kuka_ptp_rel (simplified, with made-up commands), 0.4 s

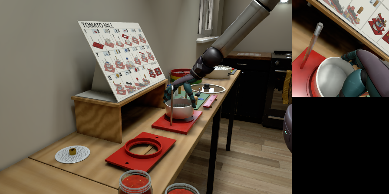R joints 46 34 30 113 59 3 -83, 542 -114 83, 4 6 -100, 100 0 4, 96, tips 15 -20 119, 21 108 123, 4 110 124, -13 104 122, -28 102 103. Torso joints 707. Base. Camera 229 794 395, 44 -85 -29, -89 -46 0

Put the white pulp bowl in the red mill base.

PTP_REL {A1 10.18, A2 4.43, A3 10.20, A4 0.36, A5 -0.44, A6 -1.54, A7 -3.53}
